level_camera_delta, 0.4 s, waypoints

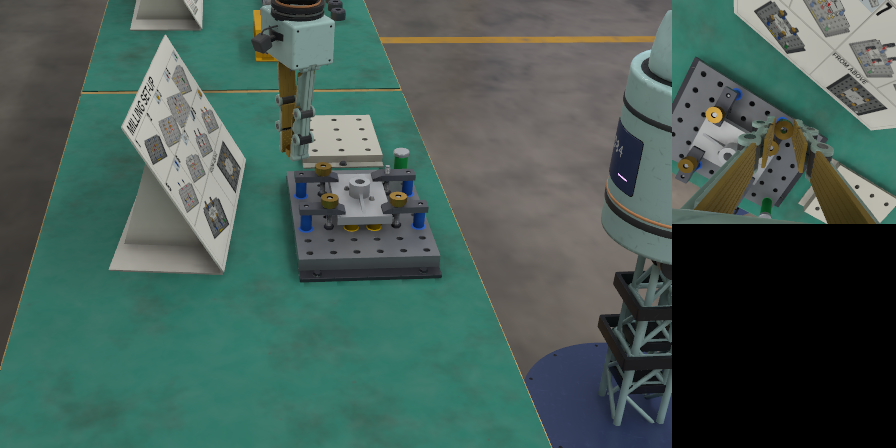R -49 769 1603, -1 100 0, -51 0 86, 28. Camera 904, 2 50 86, 100 -3 0

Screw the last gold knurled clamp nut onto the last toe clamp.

R532481505500445499472
